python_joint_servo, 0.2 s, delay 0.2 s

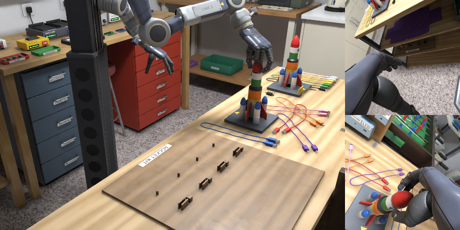R joints -13 26 -16 74 -26 -83 63, 549 -97 1019, -1 -1 -100, 82 -57 0, 42, tips 14 19 124, 24 75 125, 6 76 125, -10 41 63, -22 40 57. L joints 66 -41 18 94 58 -62 -113, 124 254 856, 0 0 -100, -100 0 0, 96, tips 15 12 123, 21 -106 124, 4 -106 125, -13 -107 122, -28 -104 102. Torso joints 813. Base. Camera 417 -1309 1428, -13 88 -45, 99 14 -1
right.servo_j([-0.232, 0.460, -0.287, 1.298, -0.450, -1.456, 1.101])
right.gripper.move(0.042)
right.move_thumb(0.014, 0.019, 0.124)
right.move_index(0.024, 0.075, 0.125)
right.move_middle(0.006, 0.076, 0.125)
right.move_ring(-0.010, 0.041, 0.063)
right.move_little(-0.022, 0.040, 0.057)
left.servo_j([1.155, -0.720, 0.322, 1.634, 1.008, -1.082, -1.964])
left.gripper.move(0.096)
left.move_thumb(0.015, 0.012, 0.123)
left.move_index(0.021, -0.106, 0.124)
left.move_middle(0.004, -0.106, 0.125)
left.move_ring(-0.013, -0.107, 0.122)
left.move_little(-0.028, -0.104, 0.102)
torso.move(0.813)
base.move(0.000, 0.000, 0.000)

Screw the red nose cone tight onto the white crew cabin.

right.servo_j([0.020, 0.348, -0.304, 1.446, 0.044, -1.139, 0.097])
right.move_thumb(0.015, 0.019, 0.124)
right.move_index(0.024, 0.074, 0.125)
right.move_ring(-0.010, 0.040, 0.066)
right.move_little(-0.022, 0.040, 0.058)
left.servo_j([1.155, -0.720, 0.321, 1.634, 1.007, -1.081, -1.963])
